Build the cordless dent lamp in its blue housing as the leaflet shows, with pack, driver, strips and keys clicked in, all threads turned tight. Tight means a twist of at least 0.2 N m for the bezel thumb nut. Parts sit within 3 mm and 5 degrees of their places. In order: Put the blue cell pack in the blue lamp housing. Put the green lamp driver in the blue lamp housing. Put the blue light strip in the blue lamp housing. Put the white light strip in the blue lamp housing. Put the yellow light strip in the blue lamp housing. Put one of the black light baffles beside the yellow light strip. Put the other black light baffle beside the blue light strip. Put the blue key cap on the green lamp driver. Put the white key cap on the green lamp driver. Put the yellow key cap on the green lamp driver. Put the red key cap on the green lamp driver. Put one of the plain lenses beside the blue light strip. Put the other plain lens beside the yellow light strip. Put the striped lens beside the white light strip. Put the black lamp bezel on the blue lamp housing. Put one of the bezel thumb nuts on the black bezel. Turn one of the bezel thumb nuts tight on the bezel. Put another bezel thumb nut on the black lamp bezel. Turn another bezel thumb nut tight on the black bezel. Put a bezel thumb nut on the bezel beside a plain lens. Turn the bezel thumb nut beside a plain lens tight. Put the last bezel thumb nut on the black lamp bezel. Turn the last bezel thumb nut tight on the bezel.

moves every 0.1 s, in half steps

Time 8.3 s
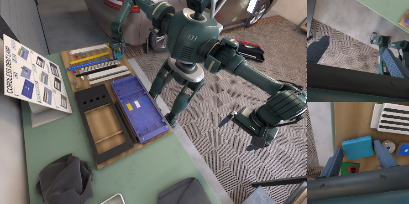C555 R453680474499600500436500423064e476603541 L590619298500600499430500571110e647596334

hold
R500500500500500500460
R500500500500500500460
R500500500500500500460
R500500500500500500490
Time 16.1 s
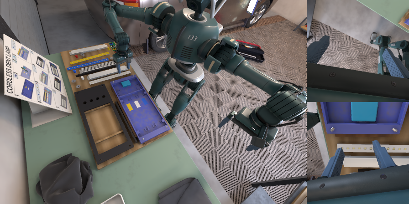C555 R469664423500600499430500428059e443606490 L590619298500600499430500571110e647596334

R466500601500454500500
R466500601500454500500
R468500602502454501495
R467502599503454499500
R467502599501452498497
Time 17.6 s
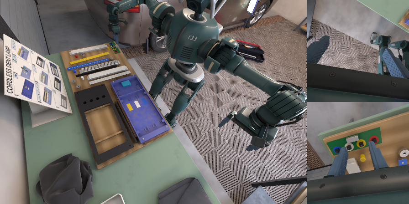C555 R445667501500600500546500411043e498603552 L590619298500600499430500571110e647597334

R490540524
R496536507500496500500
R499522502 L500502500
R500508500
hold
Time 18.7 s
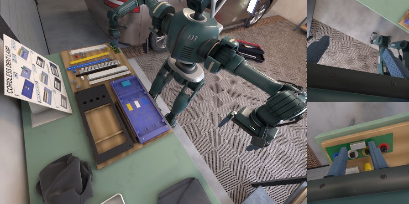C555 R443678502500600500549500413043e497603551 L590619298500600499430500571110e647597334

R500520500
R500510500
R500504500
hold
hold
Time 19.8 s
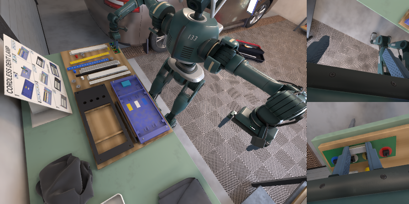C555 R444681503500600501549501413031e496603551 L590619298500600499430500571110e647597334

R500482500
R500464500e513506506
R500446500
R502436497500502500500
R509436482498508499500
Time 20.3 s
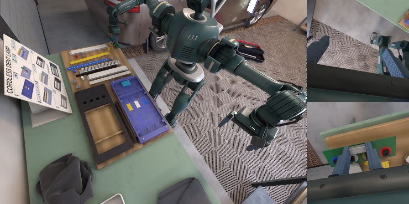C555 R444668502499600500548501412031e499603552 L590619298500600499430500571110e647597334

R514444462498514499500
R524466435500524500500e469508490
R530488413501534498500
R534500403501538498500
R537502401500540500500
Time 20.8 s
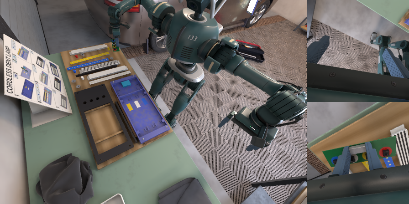C555 R451662481500600501522501403031e488603548 L590619298500600499430500571110e647597334

R536500403499540502500
R536498403498540499500
R535500402498540499500
R537500401498540499500
R537500401500540500500
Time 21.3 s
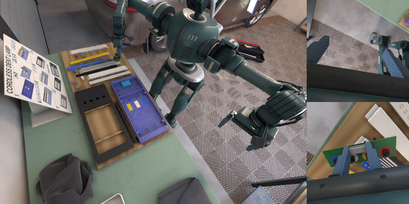C555 R461662455500600501486501401031e465604532 L590619298500600499430500571110e647597334

R535500402499540502500
R535500402499540502500e428500392
R536498403498540499500e440496388
R536498403498540499500e452498384
R536500403498540499500e464500379
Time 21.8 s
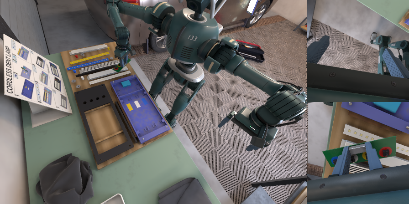C555 R470662428500600501451501413031e446605502 L590619298500600499430500571110e647597334

R536500400499540502500
R536500403499540502500
R536500403498540499500
R536500403498540499500
R535502404497538501500
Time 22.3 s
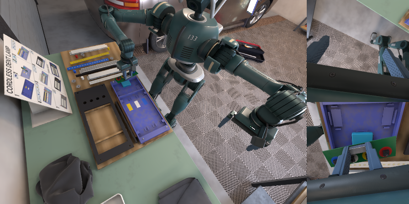C555 R479663401500600501422501437031e442605469 L590619298500600499430501571110e647597334

R533508412497534501500
R524530438498526499500
R513550463500516500500
R502552485
R499542497
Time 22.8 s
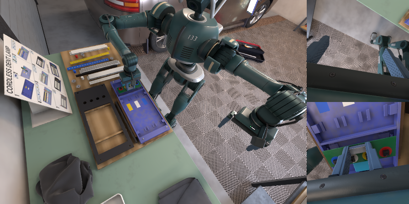C555 R484672389500600500413501451031e446610454 L590619298500600499430500571110e647597334

R499524502
R499510502
hold
R500500500
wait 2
R501502498497500498500
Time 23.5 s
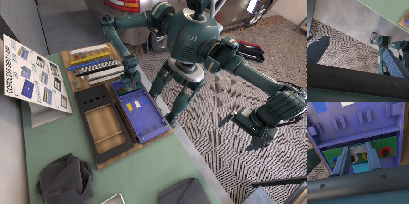C555 R484675390500600500413500450031e446612454 L590619298500600499430500571110e647597334

R501506498494500494500
R500510500491498492500
R500512500489500491500
R500510500493500493500
R500508500496500495500
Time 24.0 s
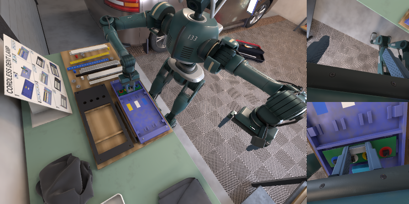C555 R484677389507599493414502450031e445615459 L590619298500600499430500571110e647597334

R497504501
R493502503500500500500
R494502501506500506500
R498506499512500512500
R501510498512500512500
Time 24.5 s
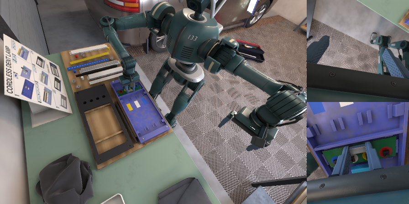C555 R483679389503600498413501450031e445615457 L590619298500600499430500571110e647597334

R503514499506500509500
R501518498502500504500
R500524500e502504497
R500526500
R500522500
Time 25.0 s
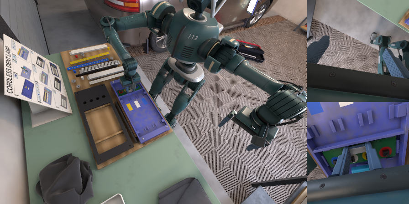C555 R483679389500600500413500450031e446614454 L590619298500600499430500571110e647597334

R500514500
R500504500
R501498498
R501494498
hold
hold
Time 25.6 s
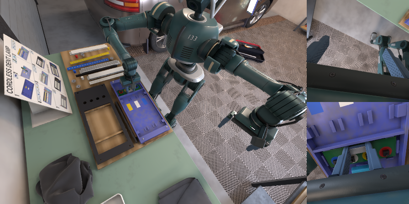C555 R484679389500600500413500450031e446614454 L590619298500600499430500571110e647597334

R500494500500500500511
R500496500
hold
hold
hold
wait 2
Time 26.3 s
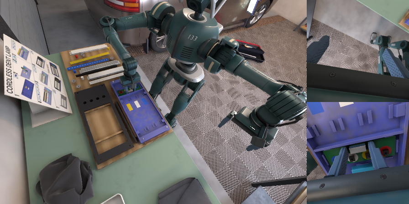C555 R484679389500600500413500450042e446613454 L590619298500600499430500571110e647597334

R500484500
R500466500
R499448502
R492442505500504500500
R475452518500516500500
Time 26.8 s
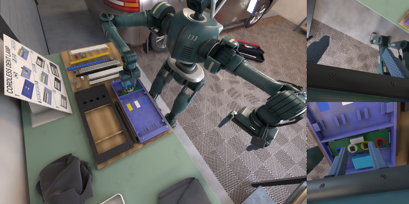C555 R483669390500600499413500451042e445609455 L590619298500600499430500571110e647597334

R451470533500528500500
R430486549501538498500
R416496556501546498497
R411500560502552501500
R410500562502552501500
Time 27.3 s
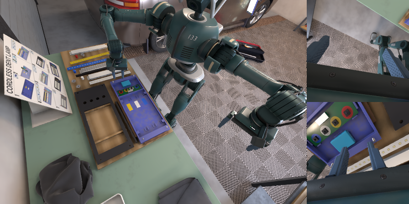C555 R462664404500600500400500491039e442607475 L590619298500600499430500571110e647597334

R411500560500550500500
R408502561500552500500e505490576
R408502561502552501500
R411498560502550501500
R411498560500550500500
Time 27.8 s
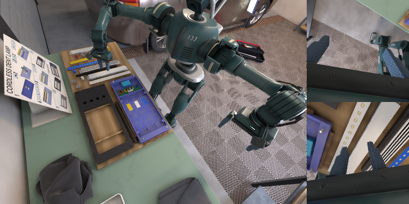C555 R438664421501600500407501538039e444606494 L590619298500600499430500571110e647597334

R410500562500552500497
R410502562501552503500
R411500560501550503500
R412500559500550500500
R416502556500548500500
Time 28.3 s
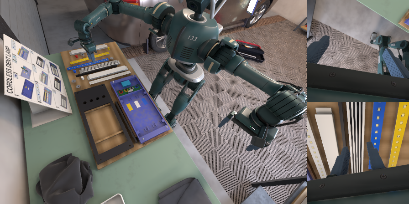C555 R416665436500600500432501574036e447606505 L590619298500600499430500571110e647597334

R433518543502538501500
R453534530502526501500
R476540516501512503500
R491536506499504502500
R499522502
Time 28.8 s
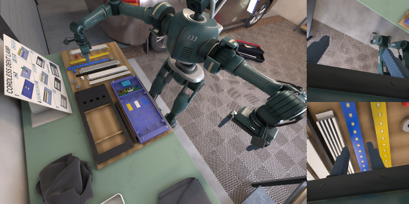C555 R405673444500600500450500586036e447608505 L590619298500600499430500571110e647597334

R501510498
hold
hold
R500500500
Re498492496
hold
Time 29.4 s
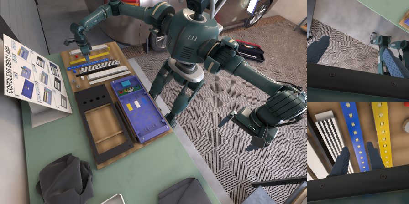C555 R405674444500600500449500586036e447608505 L590619298500600499430500571110e647597334

hold
R500508500
R499516502
R499524502
R500528500
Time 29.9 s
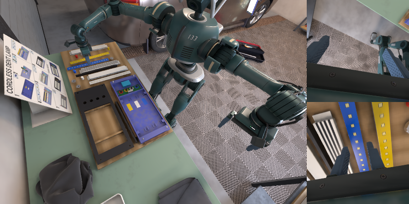C555 R405677444500600500449500586036e447608505 L590619298500600499430500571110e647597334

R500526500
R500520500
R500512500
R499506497
hold
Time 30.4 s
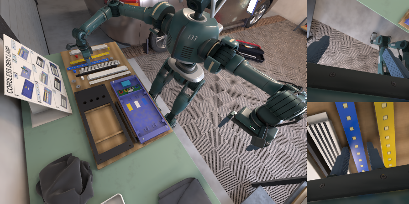C555 R405681444500600500449500586036e447610504 L590619298500600499430500571110e647597334

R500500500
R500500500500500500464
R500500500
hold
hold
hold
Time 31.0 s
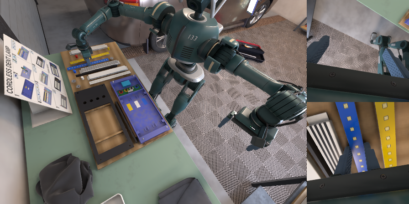C555 R405681444500600500449500586026e447610504 L590619298500600499430500571110e647597334

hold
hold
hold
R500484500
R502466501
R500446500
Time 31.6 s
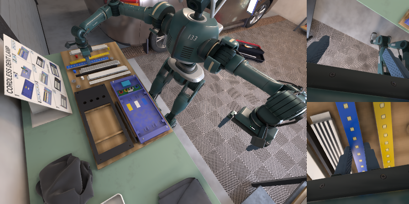C555 R405677444500600500449500586025e447609505 L590619298500600499430500571110e647597334

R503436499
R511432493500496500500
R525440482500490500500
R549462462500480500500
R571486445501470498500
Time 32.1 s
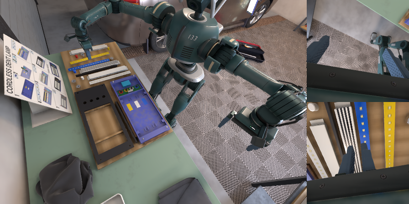C555 R411663440499600499443500582015e447605506 L590619298500600499430500571110e647597334

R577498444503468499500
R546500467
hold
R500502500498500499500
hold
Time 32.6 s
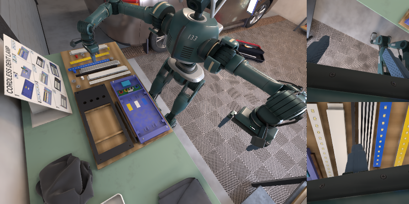C555 R421663432500600500432500573000e446606503 L590619298500600499430500571110e647597334

hold
R488504509500506500500
R473508521500512500510
R451516538500520500507
R437524546500526500500
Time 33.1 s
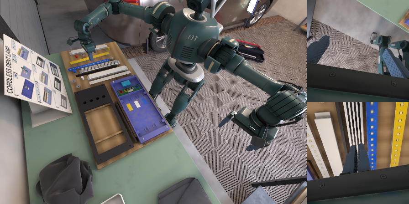C555 R414665438500600500440500580004e447606504 L590619298500600499430500571110e647597334

R447542540500524500500
R467556527500516500500
R485554512
R494542501
R498530499
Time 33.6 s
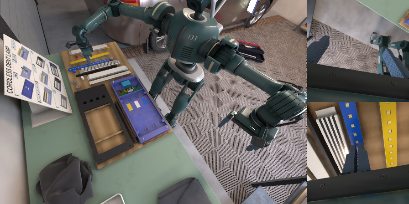C555 R407677442500600500448500585004e447609505 L590619298500600499430500571110e647597334

R500520500
R502514501
R500510500
R498504503
R496504507
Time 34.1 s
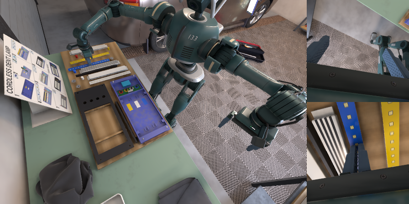C555 R407680443500600500448500585004e447610505 L590619298500600499430500571110e647597334

R494504510
R494504510
hold
R500502504
R500496504
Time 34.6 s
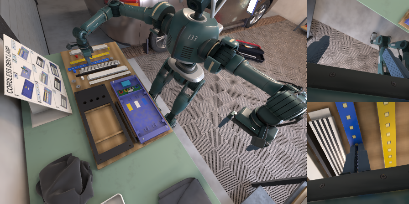C555 R407680444500600500448500585004e447610505 L590619298500600499430500571110e647597334

R500490504
R500490500
hold
hold
hold
R500486500
